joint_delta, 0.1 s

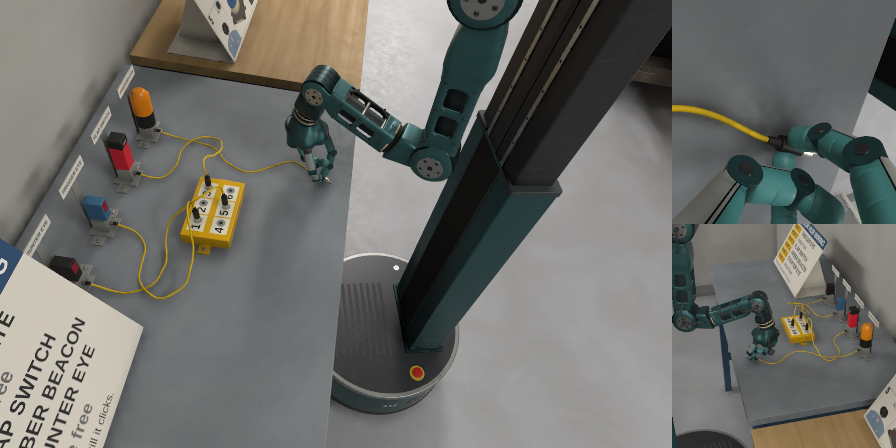R joints 27 -10 121 -4 -94 -169, 272 -92 17, -29 23 -93, -72 58 37, 19, tips 0 29 107, 11 6 152, -11 6 151. Torso joints 751. Base. Camera 409 663 856, -16 -58 -80, -99 10 12

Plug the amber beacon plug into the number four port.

R497501503497496501485t500500500i484491490m517490488 B500500500
